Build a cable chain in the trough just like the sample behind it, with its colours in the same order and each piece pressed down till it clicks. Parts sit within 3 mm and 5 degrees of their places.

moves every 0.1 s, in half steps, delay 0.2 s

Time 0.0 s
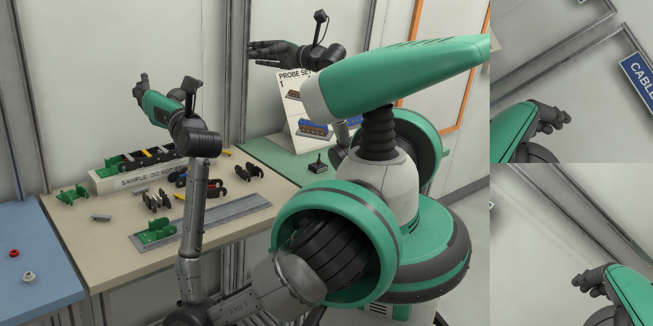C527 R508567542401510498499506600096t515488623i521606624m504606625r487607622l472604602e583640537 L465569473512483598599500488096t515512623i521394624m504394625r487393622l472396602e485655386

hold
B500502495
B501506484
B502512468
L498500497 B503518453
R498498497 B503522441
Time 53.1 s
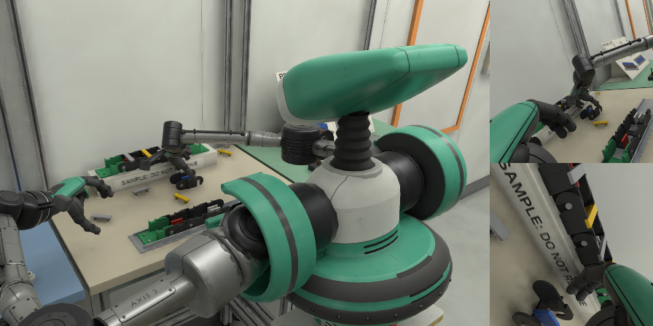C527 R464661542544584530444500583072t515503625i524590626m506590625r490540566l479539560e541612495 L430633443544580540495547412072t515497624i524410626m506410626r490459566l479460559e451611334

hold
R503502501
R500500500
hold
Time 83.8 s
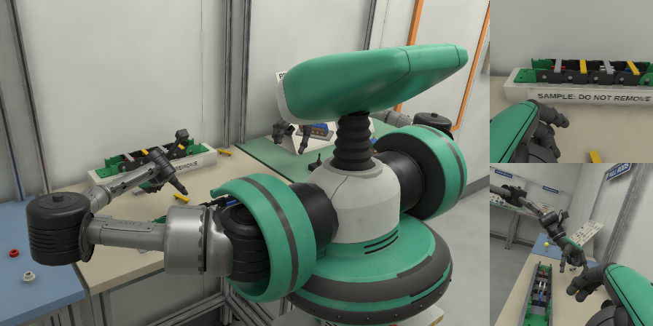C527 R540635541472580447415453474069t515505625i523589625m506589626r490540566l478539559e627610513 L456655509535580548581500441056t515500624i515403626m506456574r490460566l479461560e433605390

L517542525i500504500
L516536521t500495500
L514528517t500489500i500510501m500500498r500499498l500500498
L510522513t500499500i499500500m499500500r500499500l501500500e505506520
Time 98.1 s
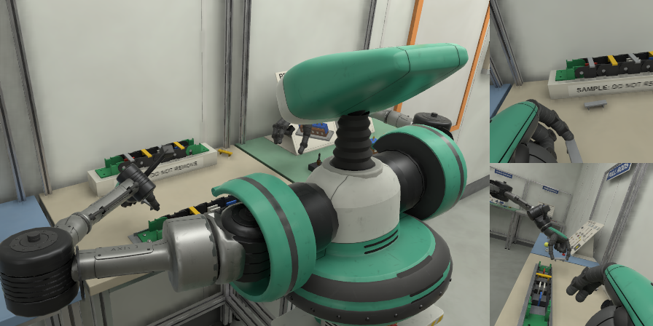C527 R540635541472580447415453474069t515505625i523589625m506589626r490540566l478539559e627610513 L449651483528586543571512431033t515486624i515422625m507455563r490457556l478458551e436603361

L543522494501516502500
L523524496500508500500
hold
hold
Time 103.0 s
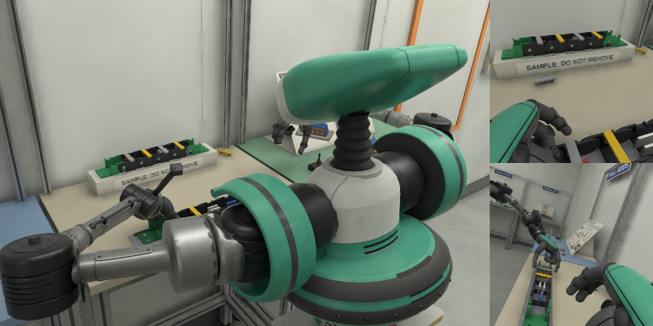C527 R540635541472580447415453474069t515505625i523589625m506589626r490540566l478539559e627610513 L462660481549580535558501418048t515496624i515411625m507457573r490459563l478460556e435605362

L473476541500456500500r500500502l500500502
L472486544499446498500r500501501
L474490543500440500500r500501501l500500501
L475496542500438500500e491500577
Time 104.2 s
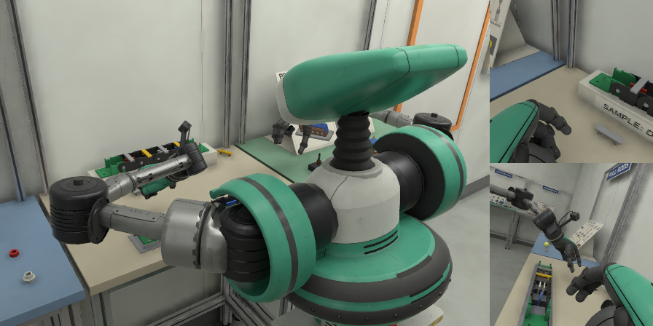C527 R540635541472580447415453474069t515505625i523589625m506589626r490540566l478539559e627610513 L444652507487579560598500521048t515497624i515410625m507457574r490460566l478461559e437605409

L476514546500444500500
L477514545501450502500
L481522536498462501500
L484526525500476500500
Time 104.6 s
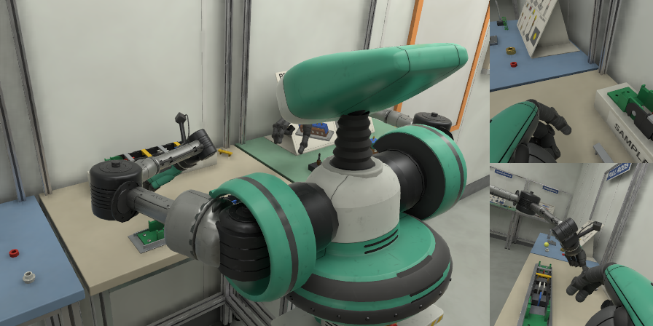C527 R540635541472580447415453474069t515505625i523589625m506589626r490540566l478539559e627610513 L438655516464579550582501558048t515497624i515410625m507457574r490460566l478461559e449608428

L489524513501488502500
L494512506
hold
hold
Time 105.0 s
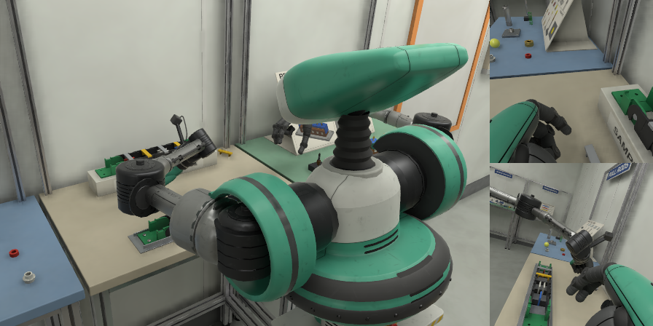C527 R540635541472580447415453474069t515505625i523589625m506589626r490540566l478539559e627610513 L436659520458578546574501567048t515497624i515410625m507457574r490460566l478461559e455611434

L502500499
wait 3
L502500499
hold
hold
L500500500
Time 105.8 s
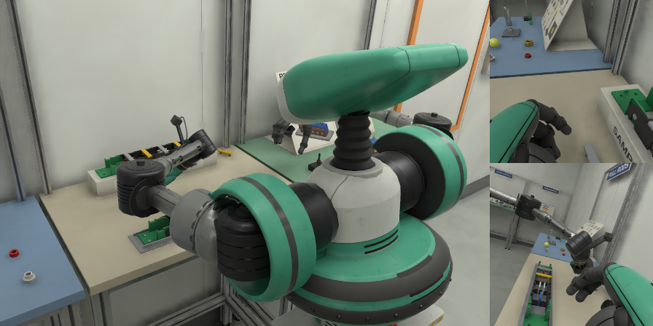C527 R540635541472580447415453474069t515505625i523589625m506589626r490540566l478539559e627610513 L436659520458578546575501567048t515497624i515410625m507457574r490460566l478461559e455611434

L498502501
L491508508499502498500
L481518515
L479524519
L482526517
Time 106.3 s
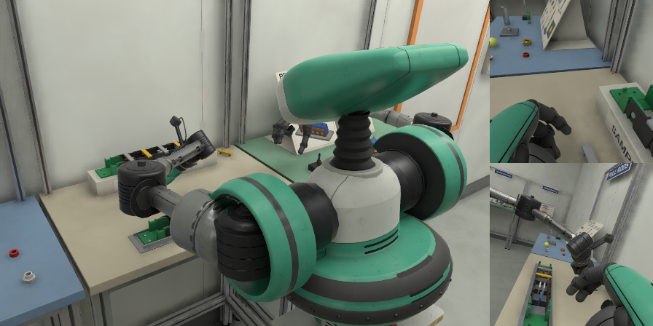C527 R540635541472580447415453474069t515505625i523589625m506589626r490540566l478539559e627610513 L434661521459579546575501566048t515497624i515410625m507457574r490460566l478461559e455612435

L487524514
L490520510
L494514506
L499512503
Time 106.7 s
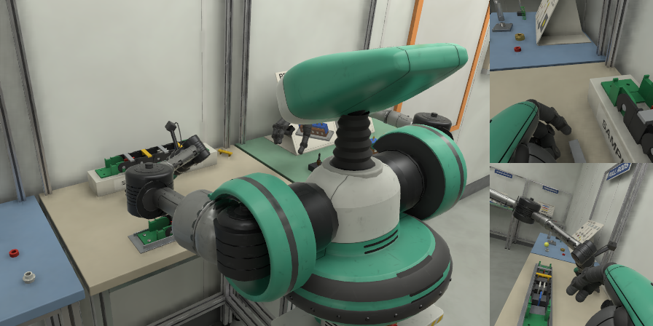C527 R540635541472580447415453474069t515505625i523589625m506589626r490540566l478539559e627610513 L431666525459579546575501566048t515497624i515410625m507457574r490460566l478461559e459615438

L500510500
L500512500
Le501498502
hold
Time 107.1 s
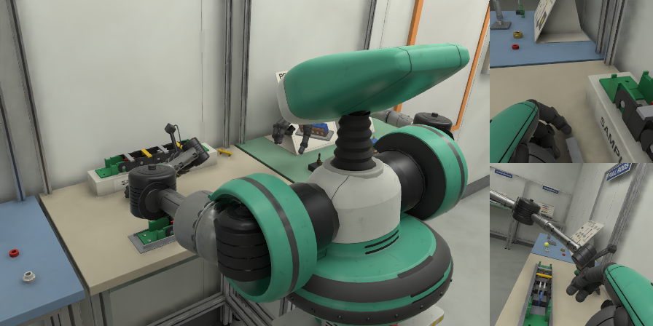C527 R540635541472580447416453474069t515505625i523589625m506589626r490540566l478539559e627610513 L431667525458578546575501566048t516496624i516410625m507457574r490460566l478461559e459616438

Lt498501500i499500500
hold
L498508501t497501500
L500500500
L500492500i498500500
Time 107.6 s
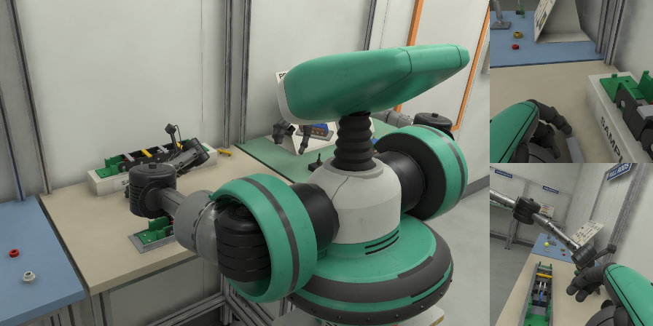C527 R540635541472580447416453474069t515505625i523589625m506589626r490540566l478539559e627610513 L431667525458578546575501566048t517496624i516410625m507457574r490460566l478461559e459615438

L501490502t496501500
L502492499t499501500
Lt501500500i501500500
hold
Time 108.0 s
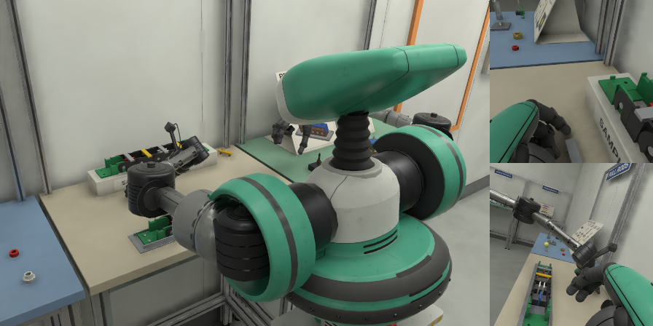C527 R540635541472580447415453474069t515505625i523589625m506589626r490540566l478539559e627610513 L431666525459579546575501566049t513497624i514410625m507457574r490460566l478461559e459614438

Lt501497500i501502500
Lt501492500i500508500
Lt501488500i500512500
Lt500488500i500511500
Lt500497500i500503500
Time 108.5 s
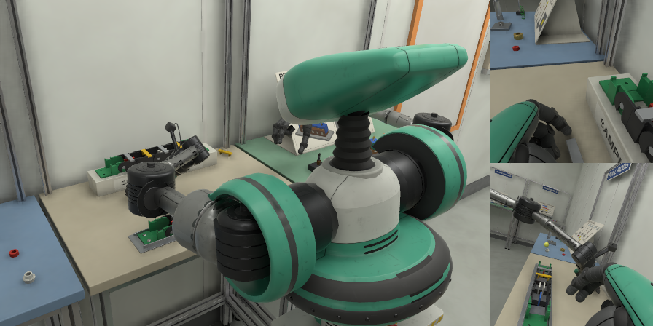C527 R540635541472580447415453474069t515505625i523589625m506589626r490540566l478539559e627610513 L431666525459579546575501566041t515492624i515415625m507457574r490460566l478461559e459614438

Lt501494499i501507499m500500497r500500497l501500498
Lt501493499
Lt500491499i500509499m500500497r500500497l501500497
Li500509499m500500497r500500497
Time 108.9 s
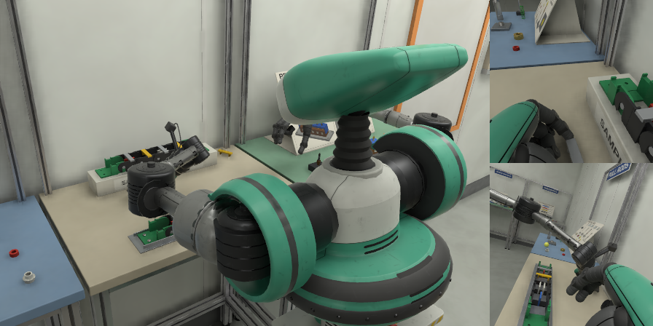C527 R540635541472580447415453474069t515505625i523589625m506589626r490540566l478539559e627610513 L431666525459579546575501566033t515486624i515421625m507456572r490460564l479461558e459614438

Lm500500497r500500497l500500498
Lm500500497r500500497l500500498
L502496499m500500497r500500497l500499498
L507478496
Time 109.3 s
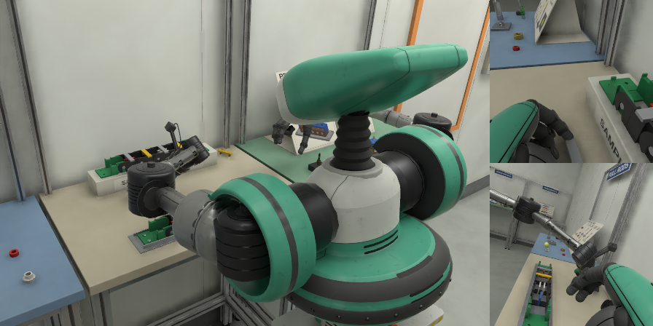C527 R540635541472580447415453474069t515505625i523589625m506589626r490540566l478539559e627610513 L431666525459579546575501566032t515486624i515421625m507456569r490460561l479460555e459614438

L516458491500504500500m500500497r500499498l500499498
L534452483500520500500
L550456471497536502500e449468451
L560466464494550501500m500499498r499499499l500499499e445468439
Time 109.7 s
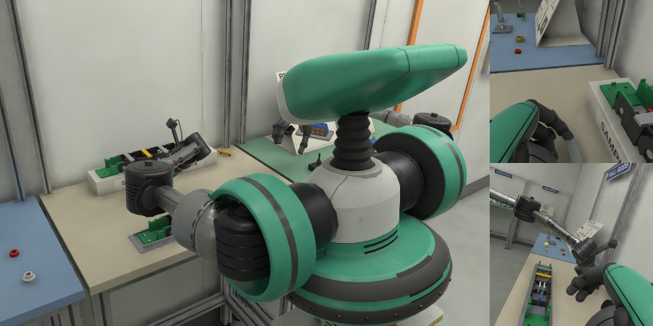C527 R540635541472580447415453474069t515505625i523589625m506589626r490540566l478539559e627610513 L434660524460579547577501564032t515486624i515421625m507456565r490460558l479459553e455611435

L561476461494556501500e446474434
L556484466495560503500e452480433
L554488469495562503500r500499499l500500499e458480434
L550486471495562503500
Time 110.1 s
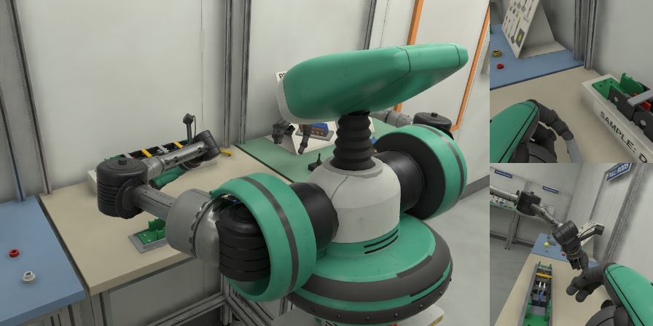C527 R540635541472580447416453474069t515505625i523589625m506589626r490540566l478539559e627610513 L445654518475580555593504537033t515486624i515421625m507455563r490459557l478458552e446606425

L550492471495560503500
L549492472496560505500
L550494471497560506500e478488437
L551494473499560505500e481486439
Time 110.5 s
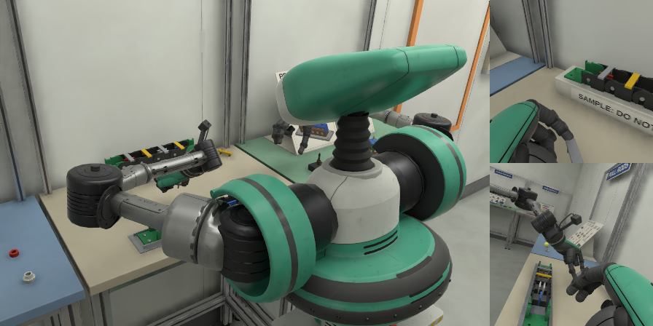C527 R540635541472580447415453474069t515505625i523589625m506589626r490540566l478539559e627610513 L458652511501582557599507488033t515486624i515422625m507455563r490458556l478458551e437603408

L553494472499560505500e485490442
L555496471499560505500e489496444
L558498469499560505500e492496449
L561504470500554504500e494496462
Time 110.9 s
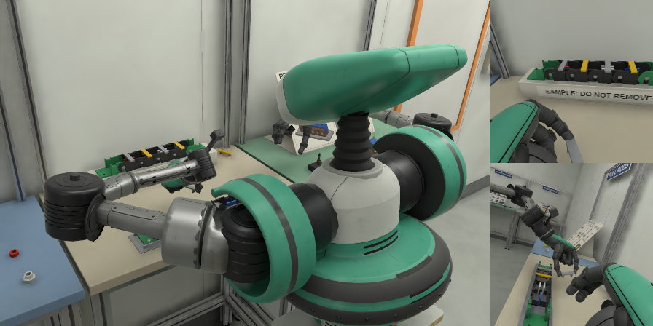C527 R540635541472580447415453474069t515505625i523589625m506589626r490540566l478539559e627610513 L469652506518584551587510452033t515486624i515422625m507455563r490458556l478458551e434601399

L558508472500544504500
L544516480501530502500
L527524487500516500500
L514518492
